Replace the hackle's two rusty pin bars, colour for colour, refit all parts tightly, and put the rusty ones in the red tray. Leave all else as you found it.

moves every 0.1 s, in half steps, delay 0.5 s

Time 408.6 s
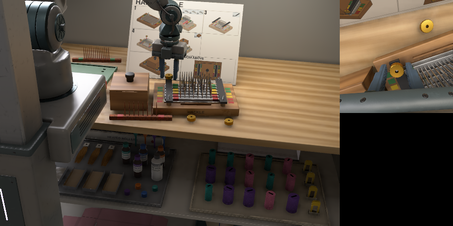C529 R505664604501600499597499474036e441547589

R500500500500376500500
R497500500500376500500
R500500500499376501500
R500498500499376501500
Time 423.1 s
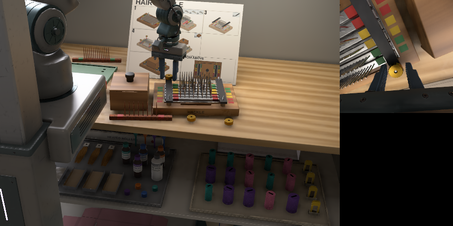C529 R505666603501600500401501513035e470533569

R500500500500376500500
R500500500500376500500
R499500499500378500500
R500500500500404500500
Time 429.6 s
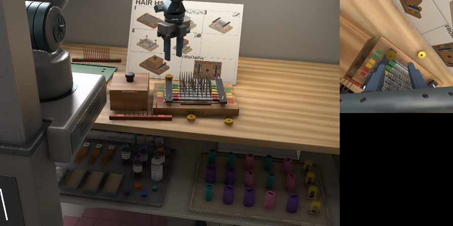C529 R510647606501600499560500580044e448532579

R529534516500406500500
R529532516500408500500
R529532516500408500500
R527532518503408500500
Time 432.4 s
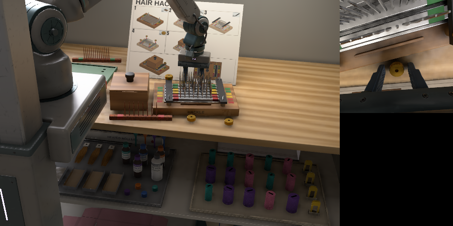C529 R528678616501600500401501516044e480557575

hold
R500484500500488500500
R500468500500472500500
R504456498500444500500
R507456496500420500500
R514458494500406500500
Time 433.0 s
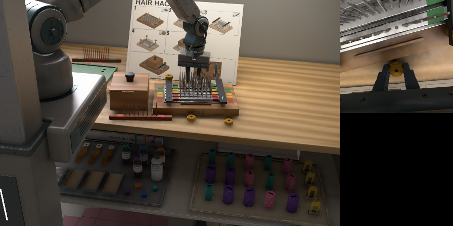C529 R527678616501600500401501516026e480557575

R521460489500404500500
R528462485500404500500
R532466481500402500500e530488462
R539472476500402500500
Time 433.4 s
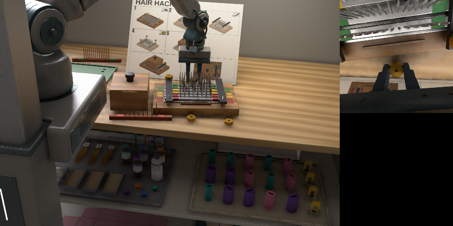C529 R528672616501600500401501487026e482551571

R544474473500404500500
R553478470500404500500
R557482468500406500500
R549488472500422500500
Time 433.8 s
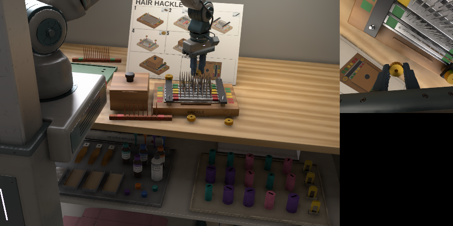C529 R532664613501600500432500427026e488547563

R536492479501442499500
R518496490501466499500
hold
hold
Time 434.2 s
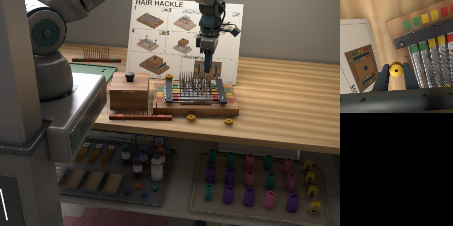C529 R541659608500600499487499401026e494548556

hold
R500512497
R498522496
R498530496
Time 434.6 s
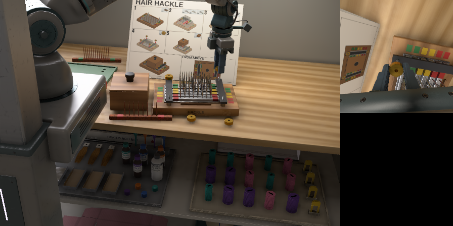C529 R549658604501600500531500405026e500550549

R499528499
R499524499
R500516500
R500508500
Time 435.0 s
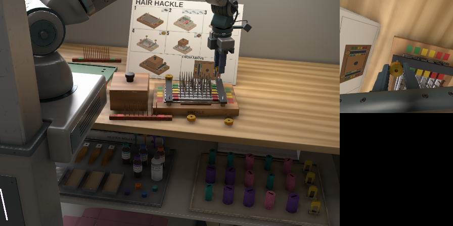C529 R548659603501600500531499405026e500551549

hold
hold
R499504501500550500500
R499504501500600500500
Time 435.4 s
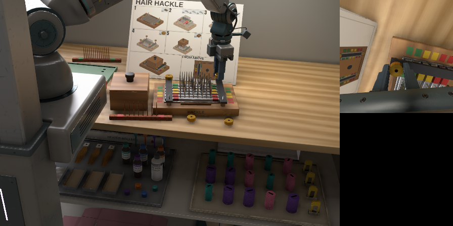C529 R548665603501600500531499405026e501554550

R497504500499622501500
R497504500500624503500
R497504500501626501500
R499504499500626500500
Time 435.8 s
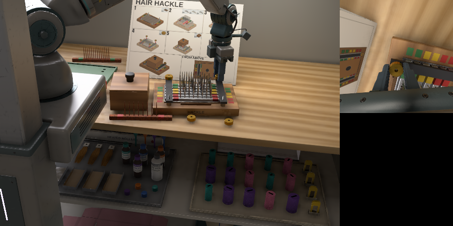C529 R548665603501600500519499402026e500554551

R497504497499626501500
R497504497499626501500
R496504499499626501500
R494506497499626501500
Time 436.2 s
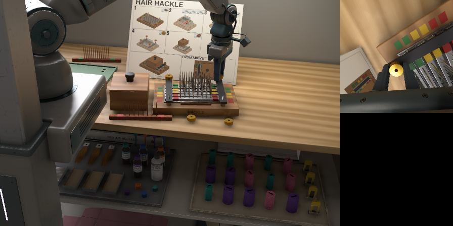C529 R549665603501600500437500423026e496552557

R494506497500626503500e473510535
R494506497500626503500
R494506497499626501500
R493506499499628501500
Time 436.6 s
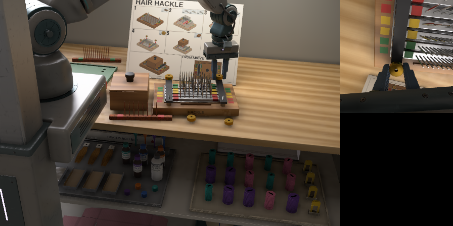C529 R549665603501600500400501501026e491553563

R493506499500628503500
R493506499500626503500
R493506499500626503500
R493506499500626503500
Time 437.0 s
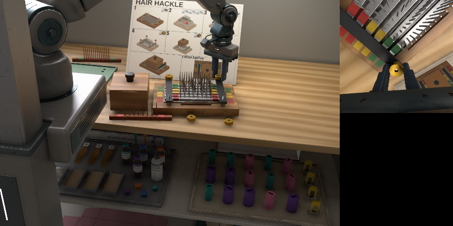C529 R549665603502600500439501579026e486554569

R493506499500626503500
R493506499500626503500
R492506500500626503500
R493506502500626503500
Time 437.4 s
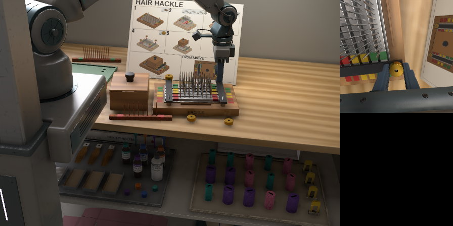C529 R549664603502600500525500597026e481557574

R494506500500626503500
R494508500500618500500e482526522
R494506500500576500500e486520517
hold
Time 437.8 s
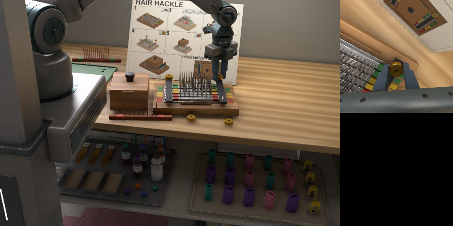C529 R549664603501600499591499541026e477560579

R494506500499506501500
hold
hold
R494508500500500503510
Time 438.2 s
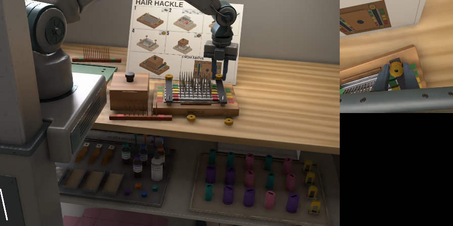C529 R549664603501600500594499467026e473564582

hold
R499502501500500500500
hold
R500498500500492500500
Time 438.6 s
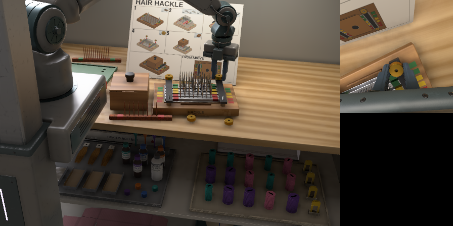C529 R549664603501600499593499464026e473564582

R500500500500450500500
R500500500500404500500
R500498500500380500500
R500498500500376500500
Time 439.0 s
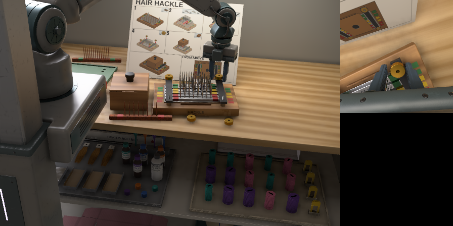C529 R548665603501600499593499464036e473565582

R500498500500376500500
R500500500500376500500
R501498501500376500500
R500500500501376501500
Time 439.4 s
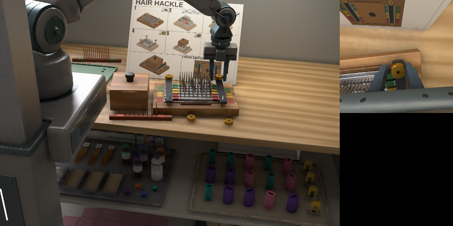C529 R548665603501600499598500520036e476562580

R500498500501376501500e519488480
R501498499500376500500
R500500500500376500500
R500500500500376500500
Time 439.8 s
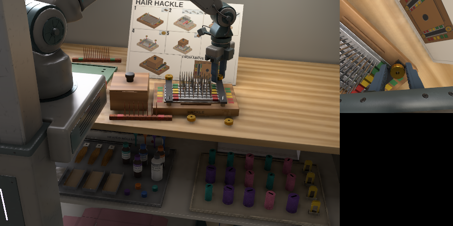C529 R548665603501600499555500584036e479559577

R500498500500376500500
R500498500500376500500
R500500500501376499500
R500500500501376499500
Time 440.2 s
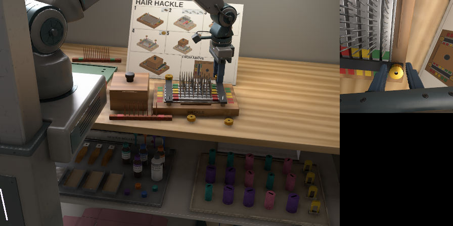C529 R548665603500600499458501591036e484555571

R500498500500376500500
R500498500500376500500
R501500499500376500500
R500500500500376500500
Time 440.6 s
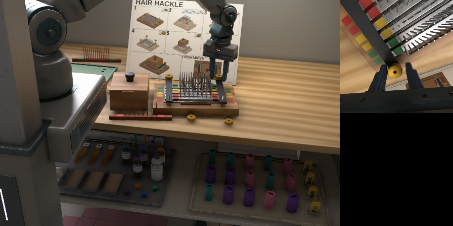C529 R548665603501600499403501524036e489553565

R500500500500376500500
R500500500500376500500
R500498500500376500500
R500498500501386499500
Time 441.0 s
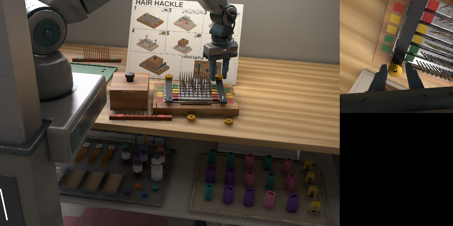C529 R548665603501600499421500438036e495553559

R500500500501426499500
R500500500500472500464
hold
hold
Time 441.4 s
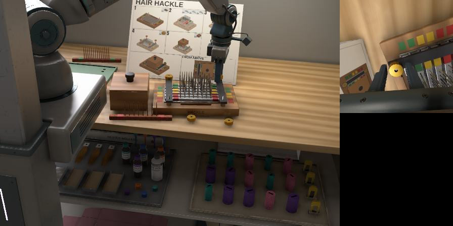C529 R548665603500600499499499400036e500554552

R500500500
R500500500500508500500
R500500500500550500500
R500500500500596500500
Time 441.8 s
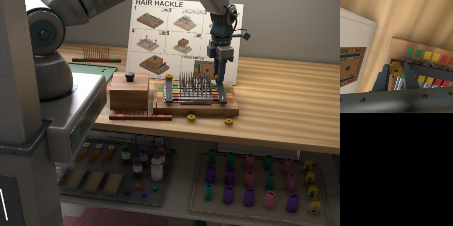C529 R548665603501600499532499405026e501554550

R500500500500620500500
R500500500500624500500e473494538
R500500500500624500500
R499500499500624500500
R499500499500624500500
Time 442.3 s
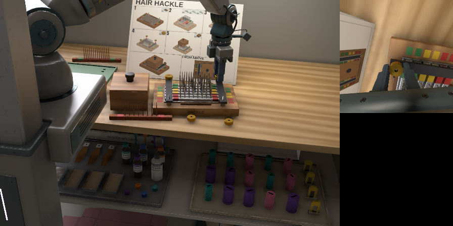C529 R548665603501600499518499402026e501554551

R499500499500624500500
R497500497500624500500
R497500497501624501500
R497500497501624501500
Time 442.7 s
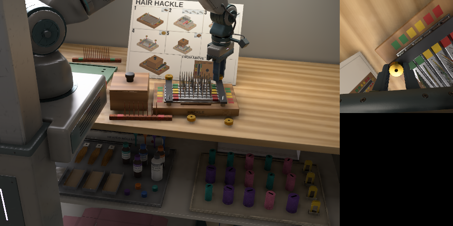C529 R549665603501600499428500431026e494553559

R497500497499624501500
R497500497499624501500
R494500497499624501500
R496502499500624503500
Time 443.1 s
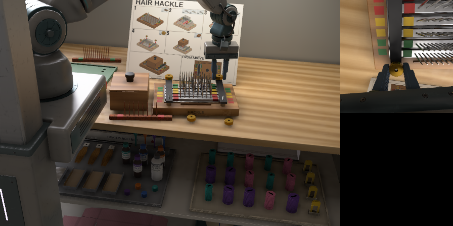C529 R549665603501600499401501514026e489553565

R496502499500624503500
R496502499500624503500
R496502499500624500500
R496500499500624500500e474518528
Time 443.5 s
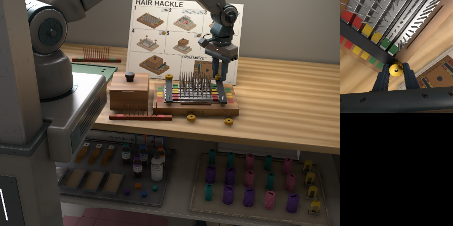C529 R549665603501600500449501586026e485555571

R496500499501624501500
R497500500501624501500
R497500500500624500500
R497500500499624501500
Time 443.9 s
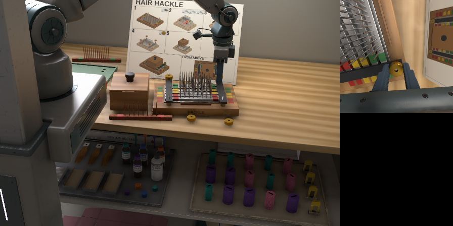C529 R549665603501600499536500593026e480558575

R499500501500616500500
R499500501500576500500
hold
hold
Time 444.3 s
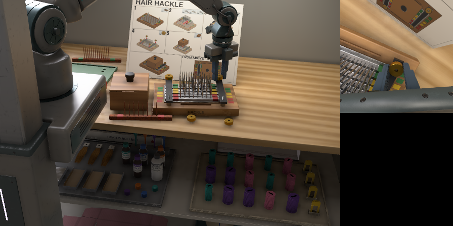C529 R549665603501600500595499530026e476562580

hold
R499500501500500500510
hold
hold
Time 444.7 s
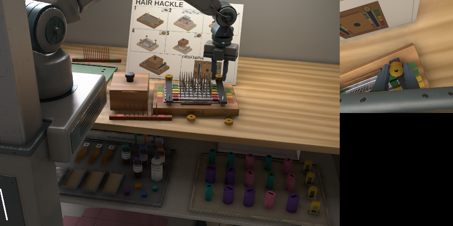C529 R549665603501600499593499464026e474564582

hold
R501502499500472500500
R501500499500424500500
R501500499500390500500e512486487
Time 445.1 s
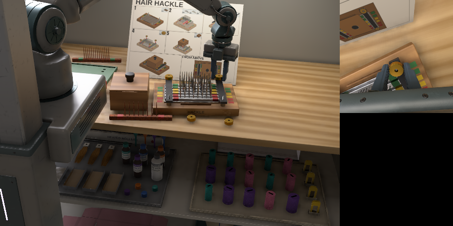C529 R549664603501600500593499463036e474564582

R500500500500378500500
R499500501500376500500
R500498500500374500500
R499500499500374500500
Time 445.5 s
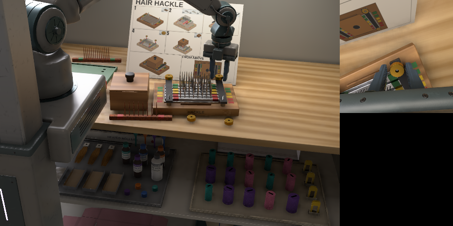C529 R549665603501600499597499477036e475563581

R500500500500376500500
R500500500500376500500
R500498500500376500500
R499500499500376500500
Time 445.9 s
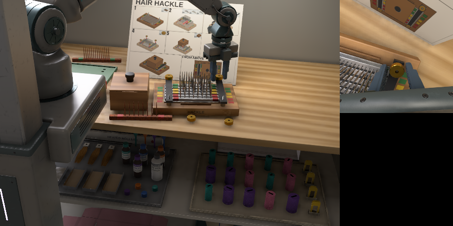C529 R549665603501600499580500560036e478559577

R500500500500376500500
R499498501500376500500e519492480
R499498501500376500500
R500500500500376500500
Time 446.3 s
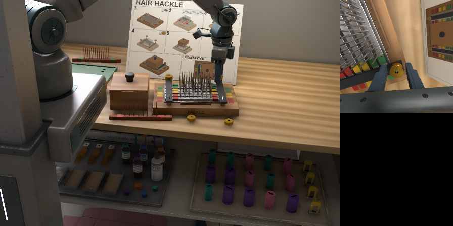C529 R549665603501600500502500600036e483556572

R501500499500376500500
R500500500500376500500
R499500501500376500500
R500500500500376500500
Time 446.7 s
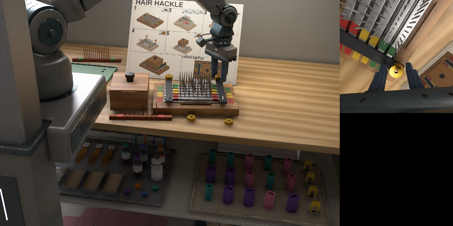C529 R549665603501600499423501564036e487554567

R500500500500376500500
R499500499500376500500
R500500500501378499500
R500500500501378499500
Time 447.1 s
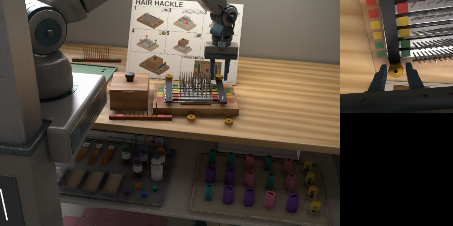C529 R548665603500600499401500490036e491553563

R500500500500376500500
R500498500500402500500
R500500500500450500500
R499500499500486500464
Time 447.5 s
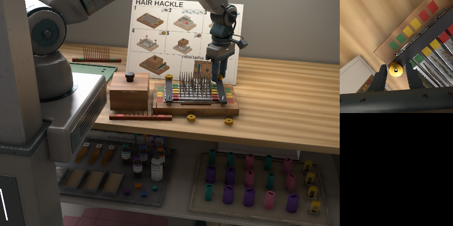C529 R548665603501600499456499410036e498553555

hold
R500500500
hold
R500500500500528500500
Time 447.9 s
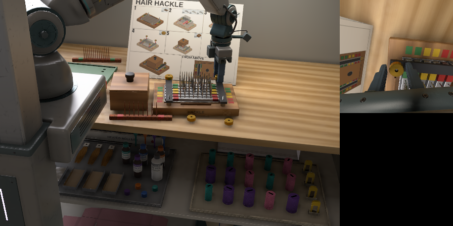C529 R548665603501600499526499403036e501554551

R500500500500576500500
R500500500500612500500
R500500500500622500500e474494536
R500500500500624500500
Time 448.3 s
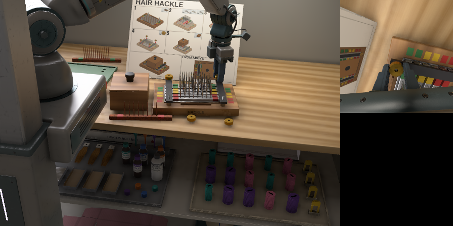C529 R548665603501600499532499405026e501554550

R500500500500624500500
R499500499500624500500
R499500499500624500500
R497500497500624500500
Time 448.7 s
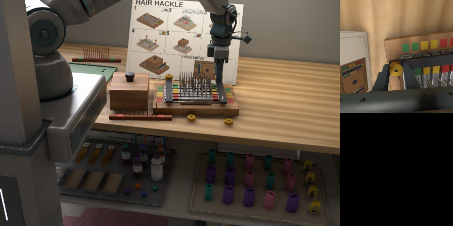C529 R548665603501600499475499403026e497553555

R497500497500624500500
R497500497499624501500
R497500497499624501500
R496500496499624501500
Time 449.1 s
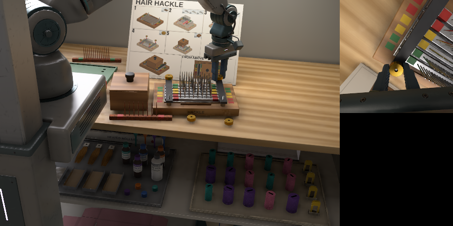C529 R549665604501600500409500459026e492553562

R496500496499624501500
R494500497500624503500
R494500497500624503500
R494500497500624503500
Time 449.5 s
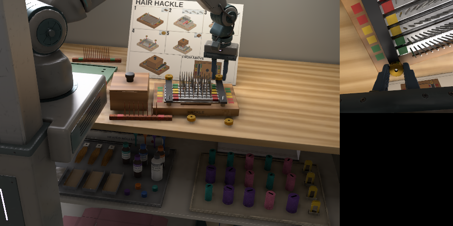C529 R549665604501600500411501546026e488554567

R496500499499624501500e474518528
R496500499499624501500
R496500499500624500500
R497500500500624500500
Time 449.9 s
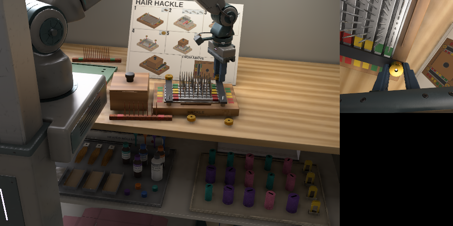C529 R549665603501600500481501598026e483556572

R497500500500624500500
R497500500500624500500
R499500501500624500500
R499500501500598500500
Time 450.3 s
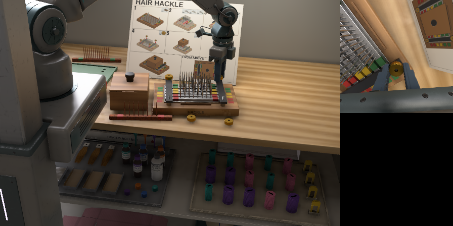C529 R549665603501600499565500576026e478559577

R499500501500550500500e492512509
hold
hold
hold
